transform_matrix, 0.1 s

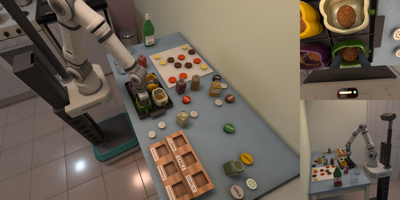R 322 -293 60, 0 0 -100, -6 -100 0, 52. Base. Camera 195 -772 787, 19 53 -83, 90 -43 -7
matrix: 0.998 -0.057 -0.005 0.322 -0.057 -0.998 0.003 -0.293 -0.005 -0.002 -1.000 0.060; gripper: 0.052
base: 0.000 0.000 0.000

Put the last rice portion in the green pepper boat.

matrix: 0.998 -0.056 -0.002 0.321 -0.056 -0.998 -0.001 -0.291 -0.002 0.001 -1.000 0.052; gripper: 0.051
